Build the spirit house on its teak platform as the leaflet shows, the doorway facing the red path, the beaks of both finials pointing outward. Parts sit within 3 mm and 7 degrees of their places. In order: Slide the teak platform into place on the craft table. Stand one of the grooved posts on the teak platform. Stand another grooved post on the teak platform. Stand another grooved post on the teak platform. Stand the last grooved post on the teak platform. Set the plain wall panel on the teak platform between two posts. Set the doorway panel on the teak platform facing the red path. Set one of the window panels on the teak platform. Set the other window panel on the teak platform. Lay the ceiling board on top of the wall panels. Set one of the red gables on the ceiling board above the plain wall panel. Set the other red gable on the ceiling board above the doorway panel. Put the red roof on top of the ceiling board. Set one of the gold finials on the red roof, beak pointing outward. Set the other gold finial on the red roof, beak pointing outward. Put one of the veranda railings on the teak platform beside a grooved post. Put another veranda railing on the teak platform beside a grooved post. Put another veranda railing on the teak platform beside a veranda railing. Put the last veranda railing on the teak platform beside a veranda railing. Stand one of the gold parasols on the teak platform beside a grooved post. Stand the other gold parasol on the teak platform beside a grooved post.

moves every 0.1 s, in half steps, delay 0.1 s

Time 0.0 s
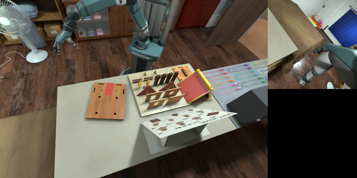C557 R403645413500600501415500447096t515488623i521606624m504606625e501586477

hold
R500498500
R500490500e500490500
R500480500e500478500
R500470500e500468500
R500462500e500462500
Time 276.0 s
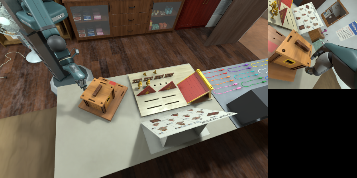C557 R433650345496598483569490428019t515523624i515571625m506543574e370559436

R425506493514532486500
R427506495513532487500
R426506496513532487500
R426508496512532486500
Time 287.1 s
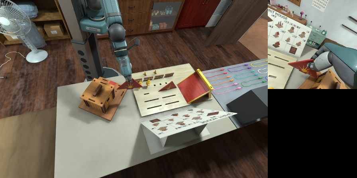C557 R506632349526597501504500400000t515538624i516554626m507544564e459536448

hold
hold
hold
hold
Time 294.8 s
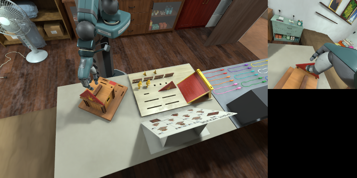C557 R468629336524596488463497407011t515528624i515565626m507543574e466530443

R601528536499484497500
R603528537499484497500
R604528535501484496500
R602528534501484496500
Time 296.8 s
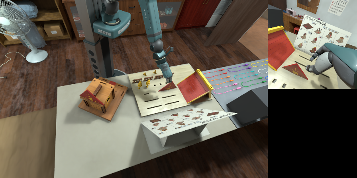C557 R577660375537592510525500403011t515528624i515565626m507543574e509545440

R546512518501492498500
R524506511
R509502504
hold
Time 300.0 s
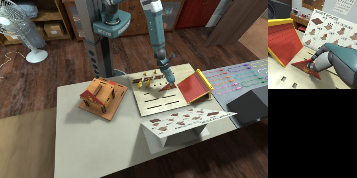C557 R582672377538592511527500404000t515536624i516553626m507543571e515553437

R458462494500506500500m500500497
R436460488500510500500m500500497
R418458486500514500500
R409456485500516500500m500500497
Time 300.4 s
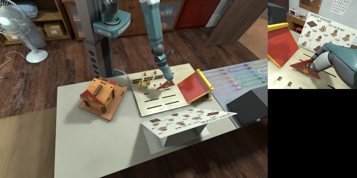C557 R572663375538592508522500402000t515537624i516553625m507544568e507544439

R407456484500516500500
R408456482502516501500m500500497
R408456482501516503500
R406458483501516503500
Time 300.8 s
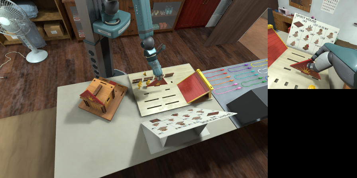C557 R552653372539592503509500400000t515537624i516553625m507544565e495535444

R406456483500518500500m500501498
R410458483500518500500
R416460485502516501500
R430468487502514501500
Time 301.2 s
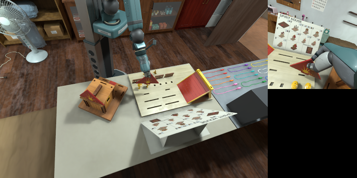C557 R532644369539592498496500400000t515537624i516553625m507545563e485528450

R446478491500510500500
R467486492499506502500
R484492494
hold
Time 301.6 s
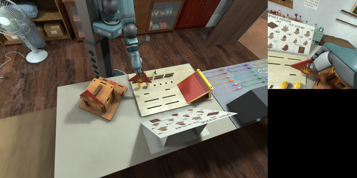C557 R523640367539592495489500401000t515537624i516553625m507545563e481526453

hold
hold
hold
B499500501
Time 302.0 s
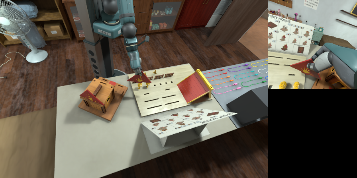C557 R522639367538592496489500401000t515537624i516553625m507545563e481526453

B490500506
B476500513
B465499521
B464499522
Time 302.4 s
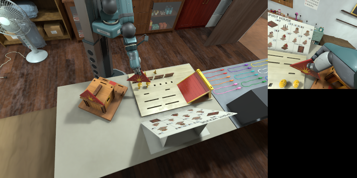C557 R519640371538592497491500400000t515537624i516553625m507545563e474526457

B475499515
hold
R507504497
hold
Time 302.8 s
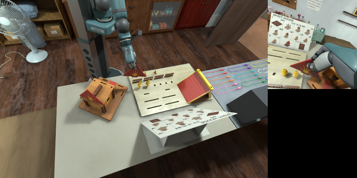C557 R516640377538592498495500400000t515537624i516553625m507545563e470526460

hold
hold
hold
hold
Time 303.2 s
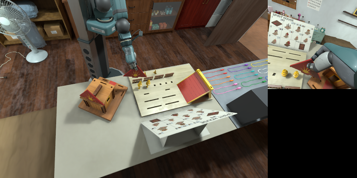C557 R516640377538592498495500400000t515537624i516553625m507545563e470526460

hold
R476496493500506500500
R451492484500512500500
R428486478500516500500
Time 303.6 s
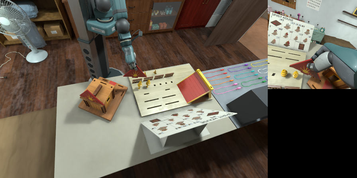C557 R510639375538592496491500400000t515537624i516553625m507545563e468526461

R412484473498520499500
R403482469497522501500
R398482469499522502500
R397482467500524500500
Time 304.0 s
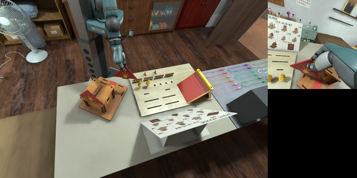C557 R493636370538592490477499403000t515537624i516553625m507545563e462524463

R397484467498524499500
R400486470497522501500
R410490473499518502500
R434504480499514502500
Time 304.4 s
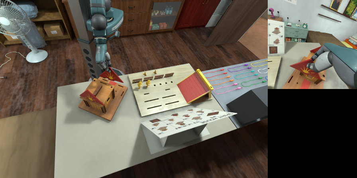C557 R470632362535592483460498408000t515537624i516553625m507545563e457524462

R462516489
R482514495500504500500
hold
R497502501
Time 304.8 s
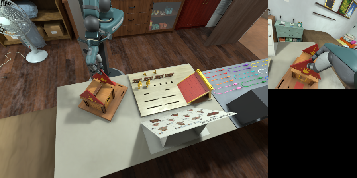C557 R465634361535592481456498410000t515537624i516553625m507545563e455525460

hold
hold
hold
R500504500
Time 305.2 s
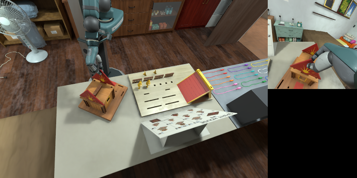C557 R465635361535592481456498410000t515537624i516553625m507545563e455525460

R500508500
R500510500
R499510502499500502500
R499512502
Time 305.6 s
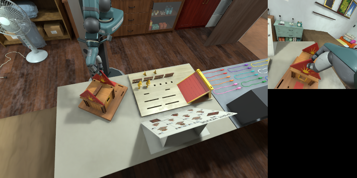C557 R465637361535592481456498410000t515537624i516553625m507545563e455526458

R500512500500500500500
R501510498
hold
hold
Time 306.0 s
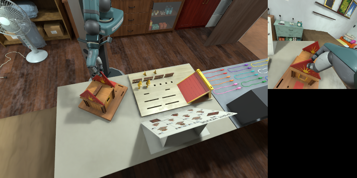C557 R465639361535592481456498410000t515537624i516553625m507545563e455527457

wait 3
Rt502506499i501495499
Rt500502500i500498500
Rt500499500i500501500
R500502500t500497499i500503499
Rt500495499i500505499
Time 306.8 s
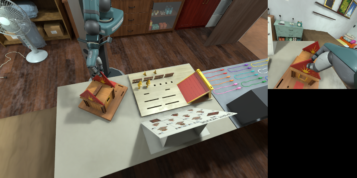C557 R465639361535592481456498410000t515535624i516554626m507545563e455527457

Rt500490500i499513499m500499505
Rt500493501i499510500m500499504
Rt500497501m500499507
R500496500
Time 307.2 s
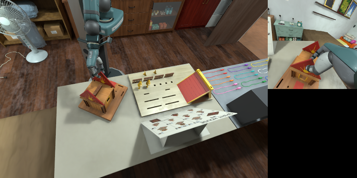C557 R465639361535592481456498410012t515527624i516565625m507543567e455527457

R500480500
R500464500m499500502
R502456501m499500502
R509458501499496502500m500500502
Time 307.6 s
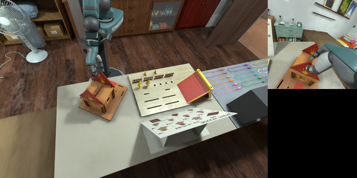C557 R466631361535592481457497410011t515528625i516566625m506543571e455525461

R534476503497484508500m500500502
R562496505497474512500m500500502
R576504505494468516500
R581508508494466516500m500501502
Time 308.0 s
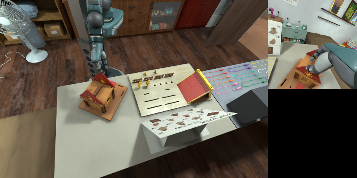C557 R476630362530594484473492404011t515528625i516566625m506543573e458524463

R583508509494466516500m500501501
R584508508493466514500
R584510508492466516500
R584510508492466516500
